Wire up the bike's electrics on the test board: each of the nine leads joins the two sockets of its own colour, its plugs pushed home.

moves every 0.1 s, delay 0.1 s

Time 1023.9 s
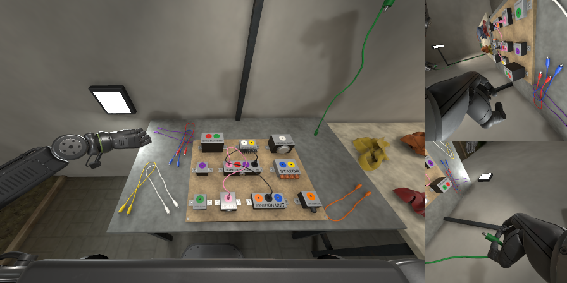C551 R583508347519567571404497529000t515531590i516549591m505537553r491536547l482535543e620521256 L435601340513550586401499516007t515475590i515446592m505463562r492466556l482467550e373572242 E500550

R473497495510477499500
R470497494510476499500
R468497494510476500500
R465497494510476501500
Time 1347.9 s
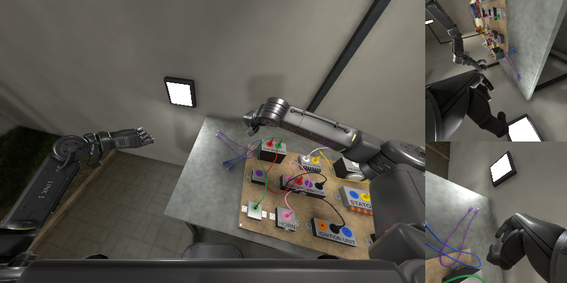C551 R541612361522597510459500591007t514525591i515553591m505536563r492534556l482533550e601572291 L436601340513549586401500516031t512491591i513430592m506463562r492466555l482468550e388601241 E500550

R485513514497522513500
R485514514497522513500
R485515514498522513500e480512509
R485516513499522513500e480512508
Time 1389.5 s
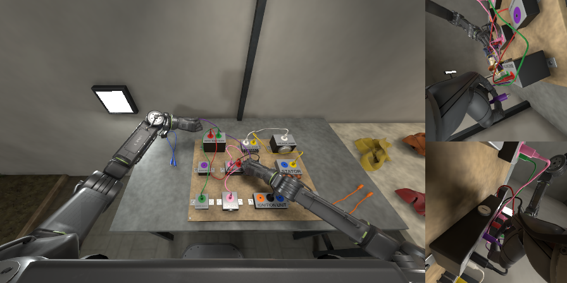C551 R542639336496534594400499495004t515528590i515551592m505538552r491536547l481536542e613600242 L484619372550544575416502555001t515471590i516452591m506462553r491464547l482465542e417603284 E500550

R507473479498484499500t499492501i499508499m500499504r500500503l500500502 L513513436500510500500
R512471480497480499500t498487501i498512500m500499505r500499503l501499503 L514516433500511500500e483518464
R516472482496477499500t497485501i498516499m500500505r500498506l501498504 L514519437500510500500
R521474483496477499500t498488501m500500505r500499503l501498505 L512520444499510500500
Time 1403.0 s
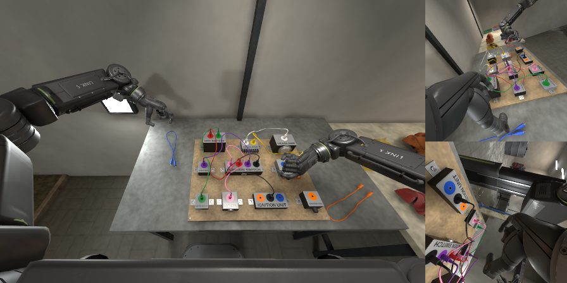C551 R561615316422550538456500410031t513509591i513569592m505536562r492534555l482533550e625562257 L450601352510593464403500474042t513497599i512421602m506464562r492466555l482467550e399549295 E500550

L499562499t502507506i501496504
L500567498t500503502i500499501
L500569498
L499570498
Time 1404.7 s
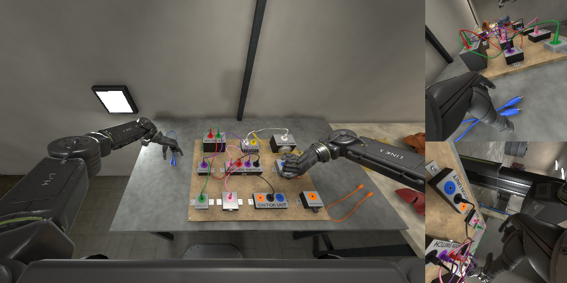C551 R561615316422550538456500410031t513509591i513569592m505536562r492534555l482533550e625562257 L451652351513593464404503474051t513504605i513417605m506464562r492466555l482467550e413578299 E500550

L521492487502499488500
L520492487502499487500
L517494489501500488500
L510502493501500491500
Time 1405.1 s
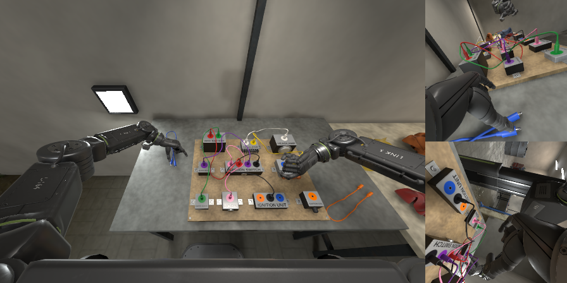C551 R561615316422550538456500410031t513509591i513569592m505536562r492534555l482533550e625562257 L458649348526591466405517473051t513504605i513417605m506464562r492466555l482467550e408579296 E500550

L505510496
L501515498
L501514498
L503510499
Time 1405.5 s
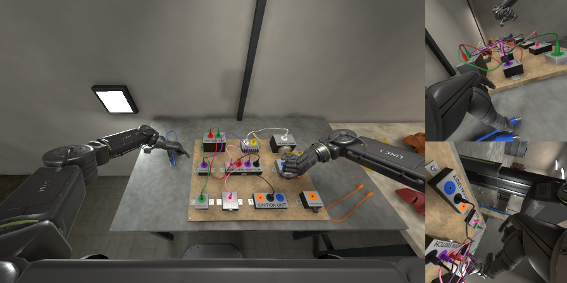C551 R561615316422550538456500410031t513509591i513569592m505536562r492534555l482533550e625562257 L460653347529590467406521474051t513504605i513417605m506464562r492466555l482467550e411582296 E500550

L506506500
L510502502
L514500503
L516499504
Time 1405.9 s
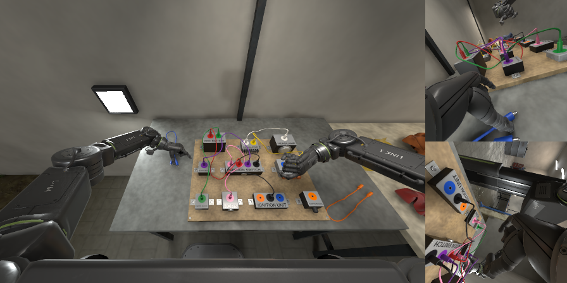C551 R561615316422550538456500410031t513509591i513569592m505536562r492534555l482533550e625562257 L463655348529589466406521474051t513504605i513417605m506464562r492466555l482467550e414584297 E500550

L515499503
L510499502
hold
hold
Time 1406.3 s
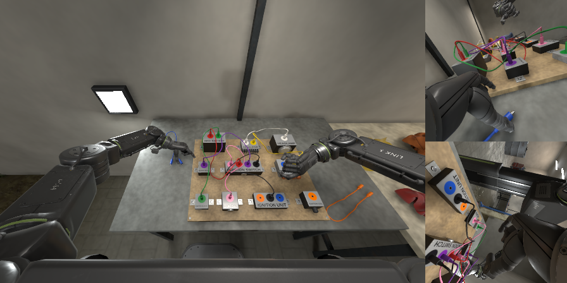C551 R561615316422550538456500410031t513509591i513569592m505536562r492534555l482533550e625562257 L467655349529590466406521474051t513504605i513417605m506464562r492466555l482467550e416584298 E500550

hold
hold
hold
L499495498500500501500t500497498i500505496
L499491498499500502500t500493494i500511489
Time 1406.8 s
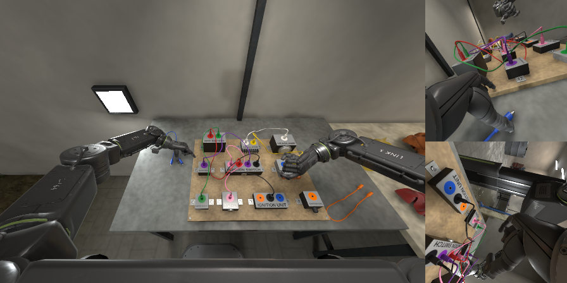C551 R561615316422550538456500410031t513509591i513569592m505536562r492534555l482533550e625562257 L467655349529590467406521474051t513504605i513417605m506464562r492466555l482467550e416584298 E500550

L499486499499500503500t500489488i500512486
L498486500499500503500t500489487i501509489
L497489501499500503500t500489491i501510495
L496494502499500503500t501490496i501510499
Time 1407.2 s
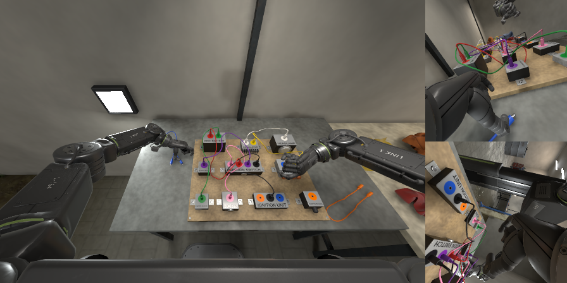C551 R561615316422550538456500410031t513509591i513569592m505536562r492534555l482533550e625562257 L466651349526590466405518473030t513491593i513432592m506464562r492466555l482467550e414580298 E500550

L494498502499500504500t501490499i501512500
L493500502499500504500t501489499i500505500
L492501503499500504500t501492500i501505500
L491502503499500503500i500503500
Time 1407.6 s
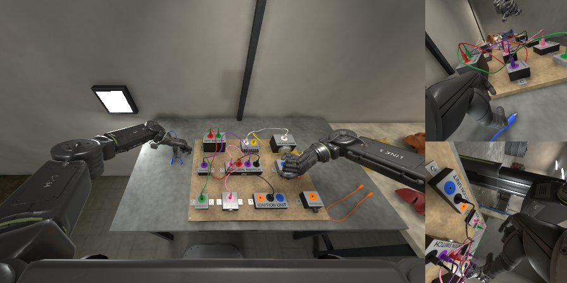C551 R561615316422550538456500410031t513509591i513569592m505536562r492534555l482533550e625562257 L464650350523591465405513473012t514479590i514443591m506464562r492466555l482467550e414579299 E500550

L491502503499500503500t500501500i500502500
L491502503499500503500t499503499i500505499m500500499r500500499l500500499
L491501503499500504500t500500499i500501500m500499500r500501500l500500501
L492501503499500504500t500500499i500501500l500500501
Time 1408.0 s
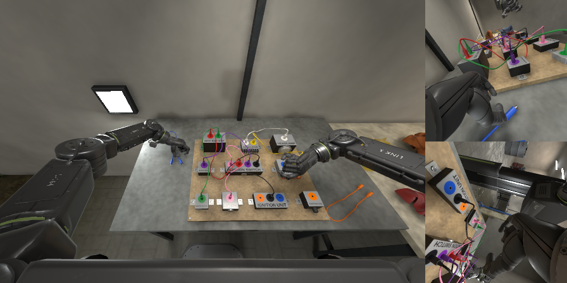C551 R561615316422550538456500410031t513509591i513569592m505536562r492534555l482533550e625562257 L462651351519591463404510473010t514478590i515447591m506464562r492466555l482467549e416580300 E500550

L492501503499500504500t500497499i500502499m500500499r500500499l500500499
L493501502499500504500t500498501i500499501m500500501r500500501l501500500
L493501502499500504500t500498500i500502499m499500500r500499500l500500499
L495500501t501499501i500498501m500500501r500500501l500500501
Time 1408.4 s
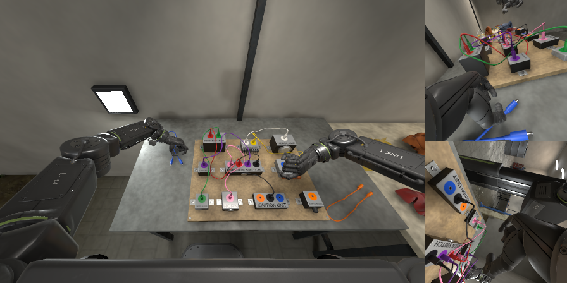C551 R561615316422550538456500410031t513509591i513569592m505536562r492534555l482533550e625562257 L459652353515591462404505473007t514475590i515448591m506463562r492466555l482467550e418579301 E500550

L496500501499500503500t500499500i500499500
L498499500499500503500
hold
L499499499
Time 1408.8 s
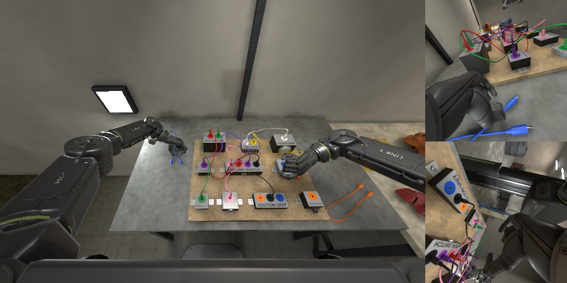C551 R561615316422550538456500410031t513509591i513569592m505536562r492534555l482533550e625562257 L458652353512591461404501473007t514475590i515447591m506463562r492466555l482467550e420579302 E500550

hold
hold
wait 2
L500501495499496500500
L500503492497492499500
